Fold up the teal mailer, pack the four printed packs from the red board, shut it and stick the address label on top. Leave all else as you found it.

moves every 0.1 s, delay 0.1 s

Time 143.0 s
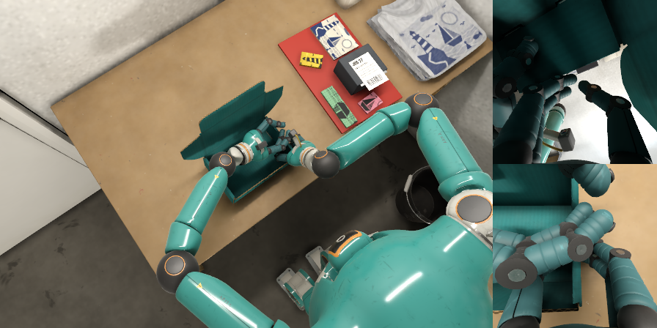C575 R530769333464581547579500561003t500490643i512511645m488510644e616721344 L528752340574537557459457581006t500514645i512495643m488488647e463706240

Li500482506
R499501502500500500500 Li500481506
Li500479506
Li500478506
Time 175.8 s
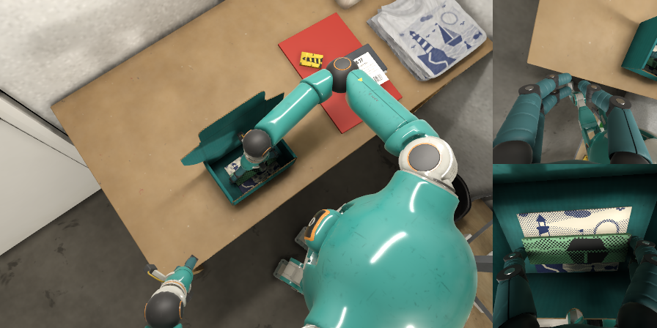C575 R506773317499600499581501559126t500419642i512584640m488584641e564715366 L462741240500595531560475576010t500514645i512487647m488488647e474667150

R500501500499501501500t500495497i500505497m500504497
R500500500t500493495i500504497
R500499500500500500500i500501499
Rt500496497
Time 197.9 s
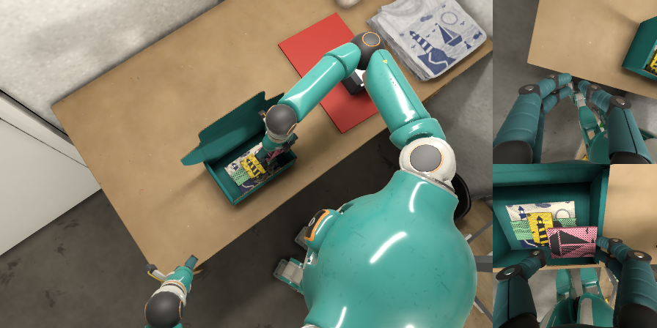C575 R519751323503600500580498559065t500456645i512538647m488538646e575701375 L462741240500595531560475576010t500514645i512487647m488488647e474668150

R468502483
R477502488
R488501494
hold
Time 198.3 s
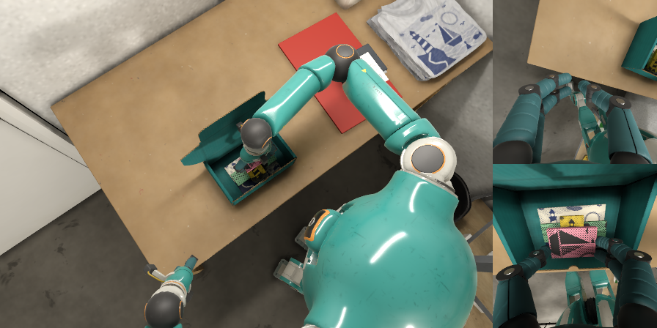C575 R507752316502600501580498559065t500456645i512538647m488538646e560703367 L462741240500595531560475576010t500514645i512487647m488488647e474668150

hold
R500500500
R500502500
R499512500501500501500
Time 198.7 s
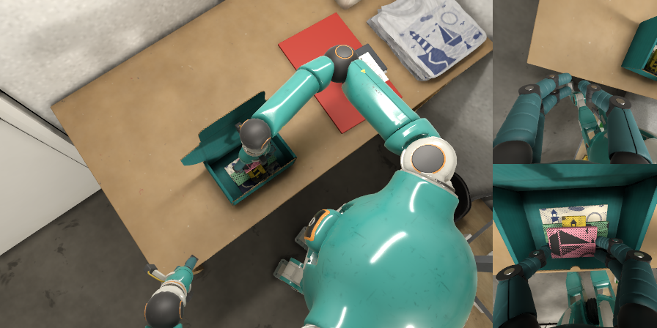C575 R506752316501600501580499559065t500456645i512538647m488538646e559703367 L462741241500595531560475576010t500514645i512487647m488488647e474668150

R499523501
R500527501
R500525501
R500521500
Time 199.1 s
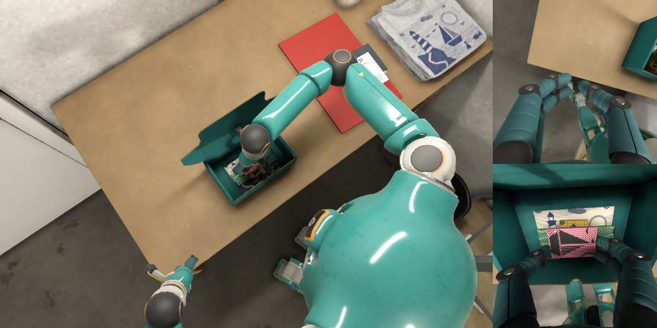C575 R506762317501600501580499559065t500456645i512538647m488538646e560707367 L462741240500595531560475576010t500514645i512487647m488488647e474668150

R500516500
R500509500
hold
hold
R500500500
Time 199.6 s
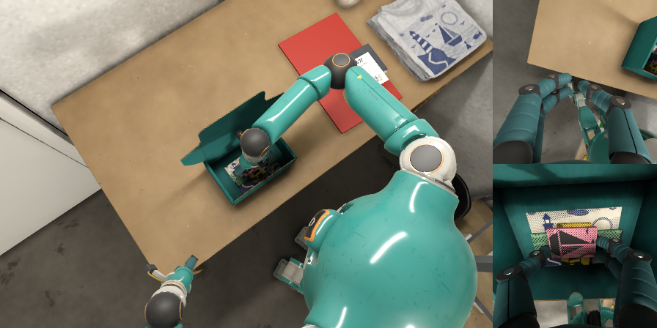C575 R506767317501600502580499559065t500456645i512538647m488538646e561710366 L462741240500595531560475576010t500514645i512487647m488488647e474668150

hold
hold
hold
R500500500
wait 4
R500501500t500506500i500495500m500496500
R500502500t500499500i500501500m500501500
Rt500498500i500502500m500502500
R500502500t500497500i500503500m500503500
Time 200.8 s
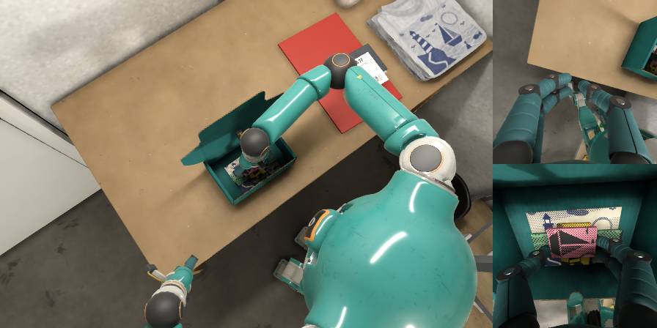C575 R506767317501600502580499559067t500454645i512539647m488539647e561711366 L462741240500595531560475576010t500514645i512487647m488488647e474668150

Rt500496500i500504500m500504500
Rt500492500i500511500m500511500
Rt500495500
Rt500498500
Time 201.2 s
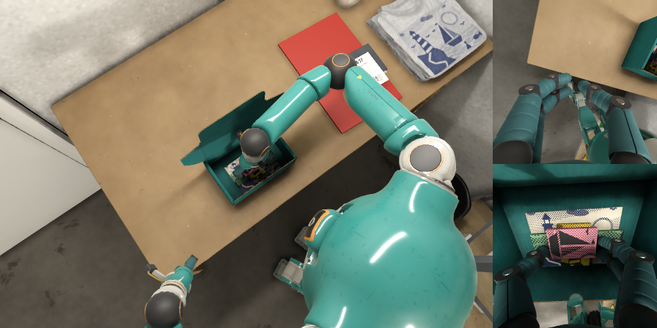C575 R506767317501600501580499559076t500450645i512543647m488543647e561711366 L462741240500595531560475576010t500514645i512487647m488488647e474668150

hold
hold
hold
hold
R500492500
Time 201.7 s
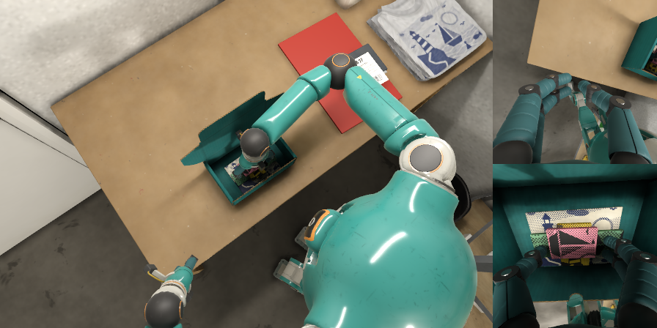C575 R506767317501600501580499559085t500448645i512551647m488550647e561711366 L462741240500595531560475576010t500514645i512487647m488488647e474668150

R500479500
R502469500
R504465501
R512467504499501501500
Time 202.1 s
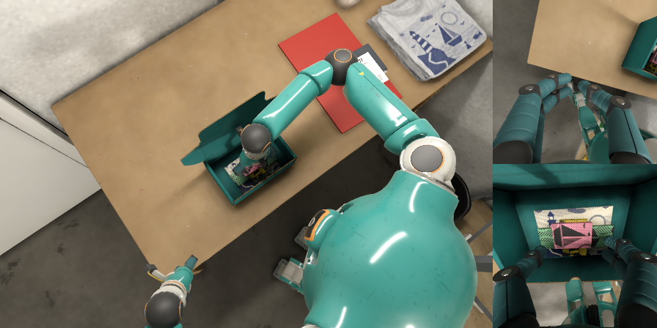C575 R507757317500600502580499559085t500448645i512551647m488550647e560707367 L462741240500595531560475576010t500514645i512487647m488488647e474668150

R522472507498500502500
R533475511497500504500
R541475514496500505500
R543475515496500505500
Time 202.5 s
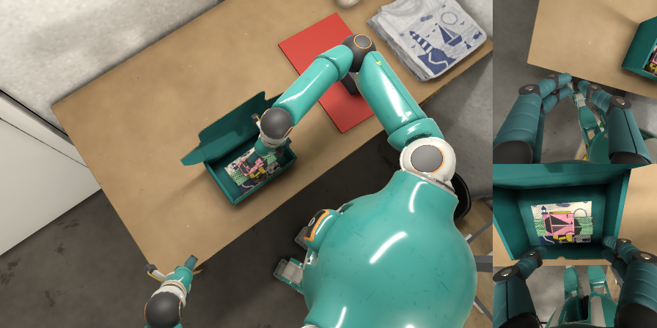C575 R518745320495600498581505559085t500448645i512551647m488550647e569700373 L462741241500595531560475576010t500514645i512487647m488488647e474668150

R540477513496500504500
R533482510497500503500
R524486508498500502500
R515492505
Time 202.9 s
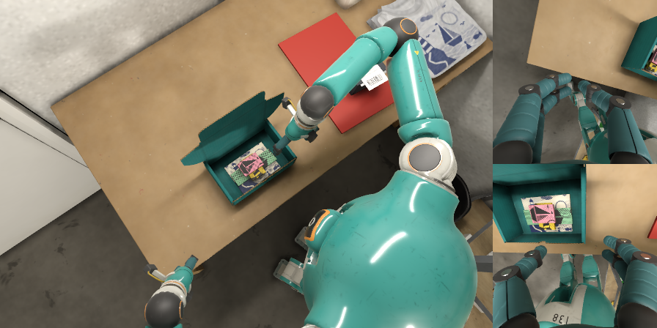C575 R534736326489599493580513559085t500448645i512551647m488550647e592692379 L462741240500595531560475576010t500514645i512487647m488488647e474668150

R506497502
hold
R499500501500500500500
hold
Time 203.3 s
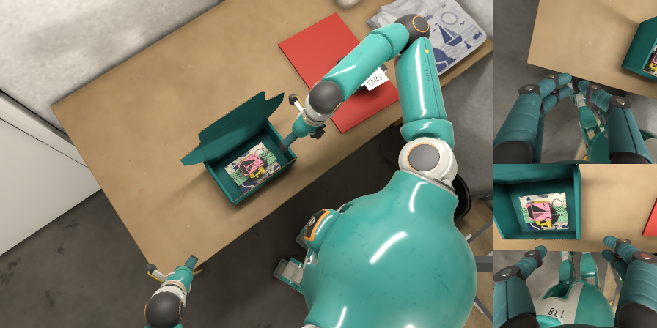C575 R536734327489599493580514558085t500448645i512551647m488550647e598689379 L462741240500595531560475576010t500514645i512487647m488488647e474668150

R500500500
hold
B499501498
B496504489
B490509474
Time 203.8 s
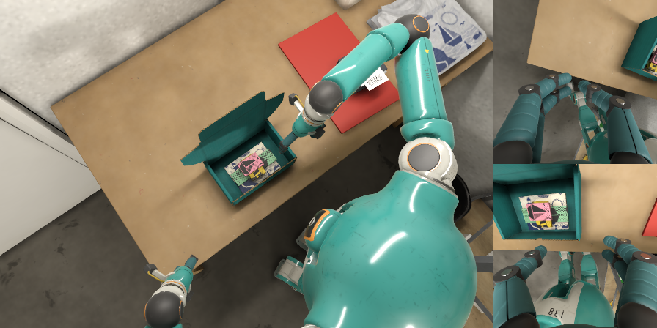C575 R536734327489599493580514558085t500448645i512551647m488550647e599689379 L462741241500595531560475576010t500514645i512487647m488488647e473668150

B484516457
B479521444
B476524437
B475525435
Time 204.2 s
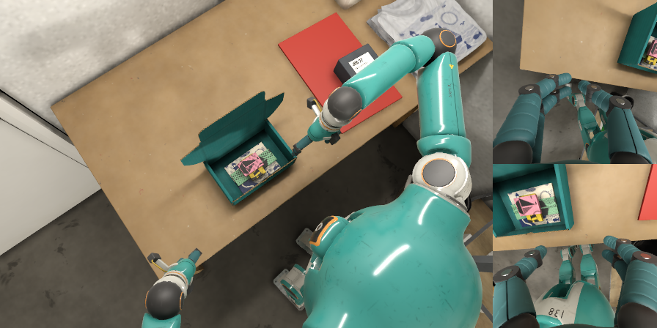C575 R548734323488599494586514548085t500448645i512551647m488550647e616689367 L464741246504595531569475568010t500514645i512487647m488488647e465668155

B477523439
B481519449
B487514463
B493507479
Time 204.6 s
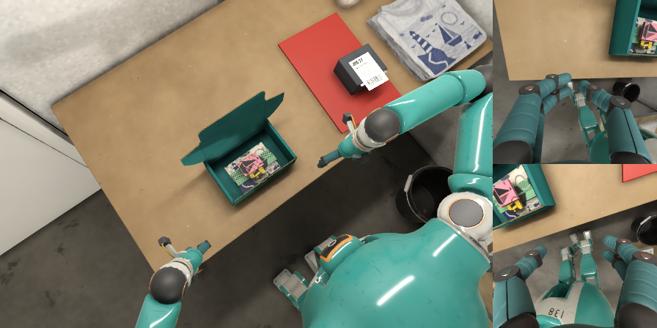C575 R565734312487599497594514532085t500448645i512551647m488550647e641689344 L469741252509595530580475555010t500514645i512487647m488488647e453668163

hold
hold
hold
hold
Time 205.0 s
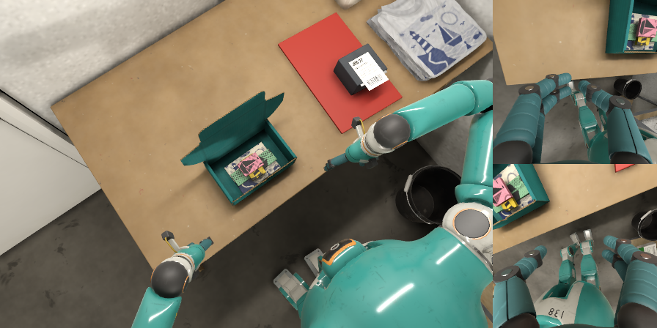C575 R569734311487599497595514528085t500448645i512551647m488550647e645689340 L470741254510595529582475552010t500514645i512487647m488488647e451668165

hold
hold
hold
R496497507500495501500t500507500i500496500m500496500 L500492512500505499500t500504500i500496500m500495500
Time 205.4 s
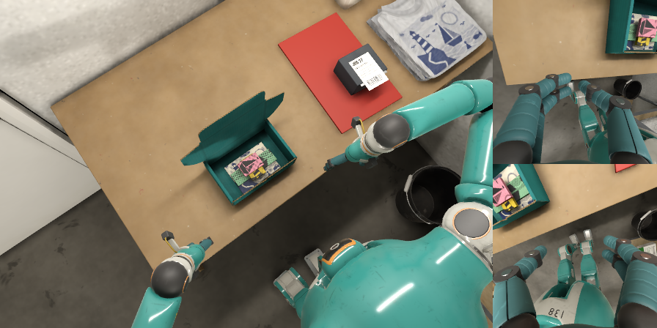C575 R568734311487599497595514528085t500448645i512551647m488550647e645689340 L470741254510595529582475552010t500514645i512487647m488488647e451668165

R491493514500489503500t500515500i500488500m500488500 L499483524500511499500t500510500i500490500m500489500
R487490521500485504500m500488500 L498476535499516499500m500490500
R484488526500481505500t500508500i500488500m500488500 L498472543499519498500
R480485532501476506500t500503500i500488500m500488500 L498468549499521498500
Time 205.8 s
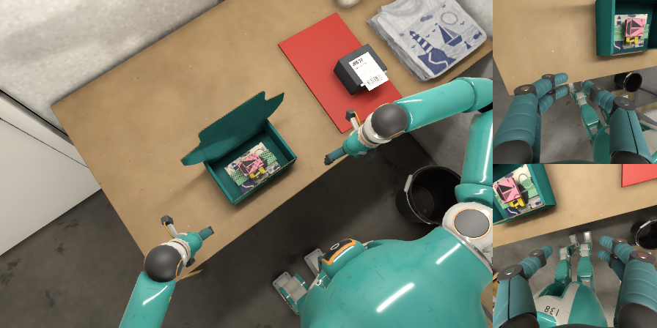C575 R565731316484599495589517541065t500459646i512542647m488542647e645690339 L469734263516595527588475540025t500521646i512480647m488480647e448668174

R476483537501473507500t500509500i500488500m500488500 L498467550500523499500
R473480542501469509500t500511500i500488500m500488500 L496473546504526501500e500499548
R471480544502466510500t500512500i500495500m500495500 L494482540509527505500e502500535
R472483540506465510500t500505500i500494500m500495500 L492491532514528508500e501504520
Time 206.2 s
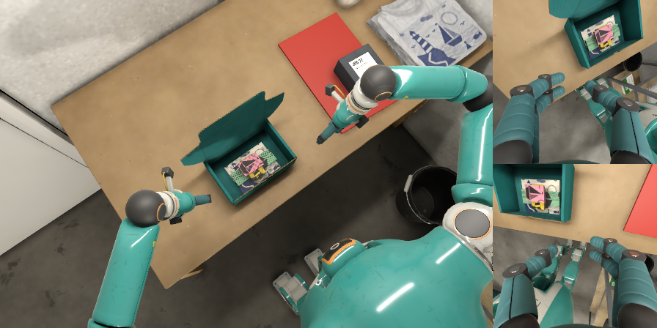C575 R554724331478596486564525573044t500468646i512529647m488529647e638692341 L468721284525595521596473506030t500524646i512477647m488477647e445669197

R474487534510466511500t500502500i500499500m500499500 L491496527517529510500e500506509
R477494527514468513500t500508497i500492498m500493498 L491500523518528510500e499507503
R479498521516469514500t500503500i500498500m500498500 L491501521518526510500
R481501517517471514500t500510497i500492498m500493498 L492503519516523509500
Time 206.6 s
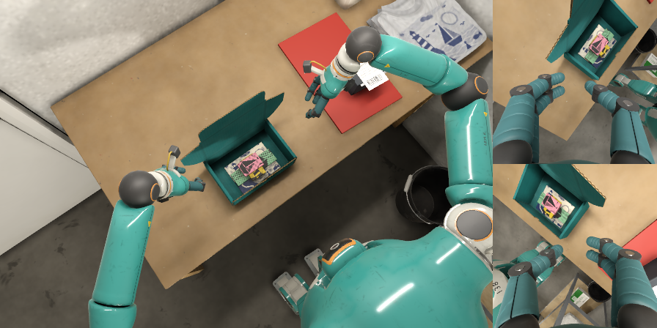C575 R543718346470594484515521596033t500474645i512524647m488524646e628693343 L464718297523592532591490461030t500524646i512477647m488477647e446671204

R482501516516473514500t500498501i500501501m500501501 L493502517514520508500
R485501514515476513500 L494501514512517507500
R487501512513479511500 L495501511510514506500
R489501510511483509500t500498501 L496500508507510504500
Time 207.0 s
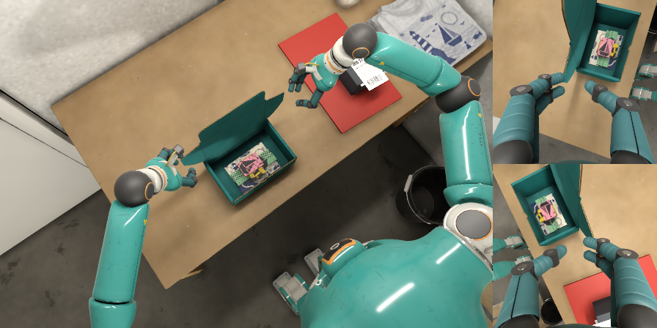C575 R534719353456589489473498596026t500478645i512521646m488522646e627696343 L461719305524587544575512435030t500524646i512477647m488477647e445675204

R491501508508486508500 L497500505505507502500
R493500506506490506500 L499500503503504501500
R495500504505493504500
R498500503
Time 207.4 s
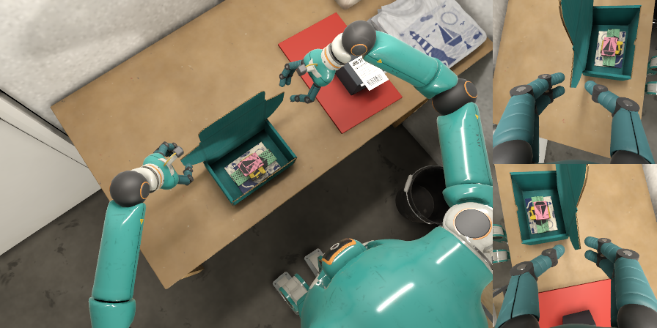C575 R530719357448585490454482587029t500476646i512523647m488523647e626699343 L460719307526584548566521428030t500524646i512477647m488477647e445677205

hold
R500501500500500500500
hold
hold
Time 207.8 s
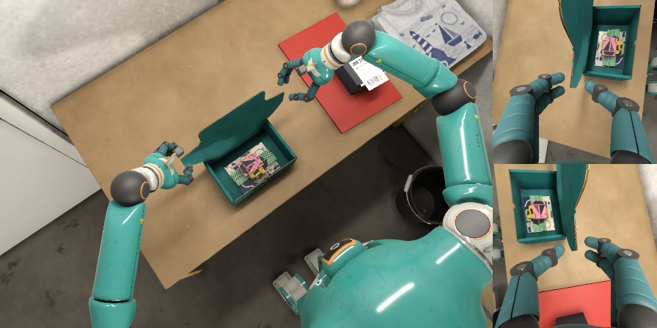C575 R529719358447584490451479585029t500476646i512523647m488523647e626699342 L460719307526584548566521428030t500524646i512477647m488477647e445677205

hold
R495506499t500505500i500495500m500495500 L502507504t500495500i500505500m500505500
R491513498 L504514508
R489518498t500505500i500494500m500495500 L505518510t500495500i500505500m500505500
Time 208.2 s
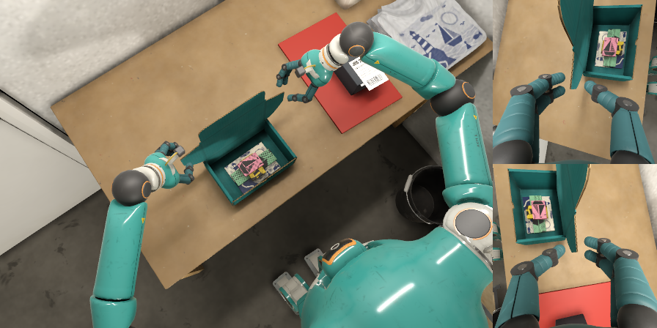C575 R528721357447584490451479585026t500478646i512521647m488521647e625700342 L461721308526584548566521428026t500522646i512479647m488479647e445677205

R489516498t500505500i500494500m500495500 L505517510501500501500t500495500i500505500m500506500
R490515498t500505500i500494500m500495500 L505516509t500495500i500505500m500505500
R491513498t500505500i500494500m500495500 L505514508t500495500i500505500m500506500
R495508499t500505500i500494500m500495500 L502509505t500495500i500505500m500506500
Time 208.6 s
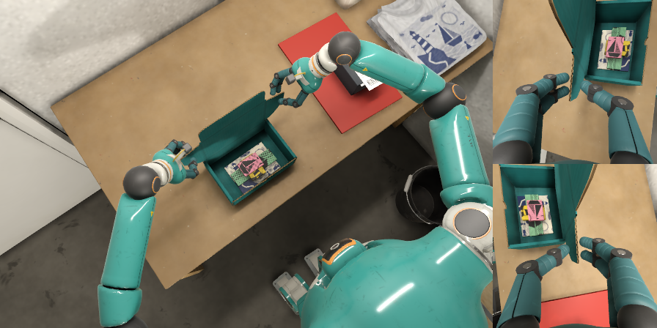C575 R523728356447584490451479585013t500484646i512514647m488515647e622704342 L463728313525584548566522428014t500516645i512484647m488485647e445681209

R498503500t500505500i500494500m500495500 Lt500495500i500505500m500506500
Rt500505500i500494500m500495500 Lt500495500i500505500m500506500
Rt500505500i500494500m500495500 Lt500495500i500505500m500506500
Rt500505500i500498500m500495500 Lt500495500i500505500m500505500
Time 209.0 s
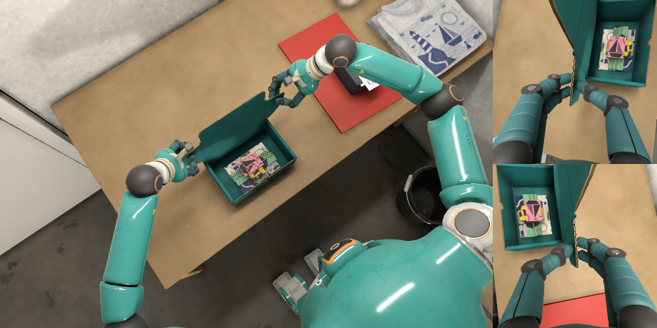C575 R522729356447584490451479585002t500489646i512508647m488510647e621705342 L463730313525584548566522428003t500510646i512490647m488491647e445682210

Rt500501500i500497499m500499500 Lt500500499i500506500m500501499
R501500499500502500500t500505497i500494497m500497498 L501500499500497500500t500495497i500503498m500505497
R501500497499506500500t500510494i500489495m500493496 L502500499500494499500t500490495i500507496m500509496
R501500496499510500500t500513493i500488494m500491495 L503500498500491499500t500486493i500508495m500511495
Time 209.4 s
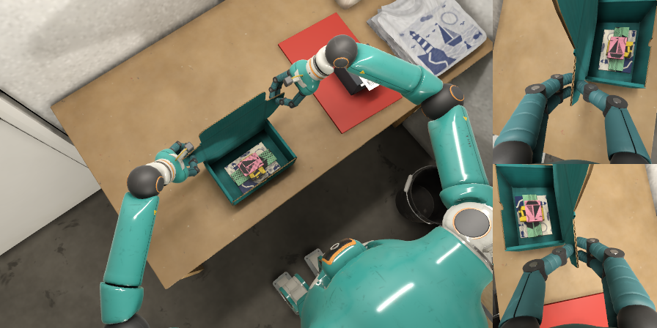C575 R523729356446584491453479586000t500490646i512507647m488508647e622705342 L463730313524584549568522430000t500510645i512493647m488493647e445682210

R501500496499512500500i500489495 L503500498499488499500t500487494
R502500495498515500500m500491496 L504500497499484499500e500490495
R502500493498518500500 L505500497500481499500e500489495
R502500492498521500500 L506500497500479498500e500491495
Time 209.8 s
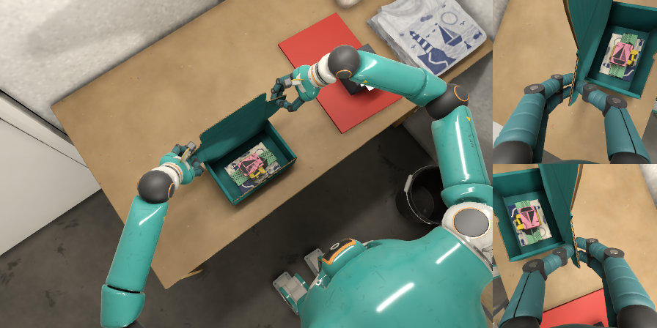C575 R523730354446584501472481594000t500492645i512506647m488508646e624705342 L465730312514584552581520445000t500508645i512494646m488492647e445679208

R501500491497523500500 L507500496500476497500
R500500489497526500500 L508500497500473497500i500506497m500514494
R499500488496529501500t500511495i500491496m500488495 L510500498500470496500
R498501487496532502500 L513500498500467495500
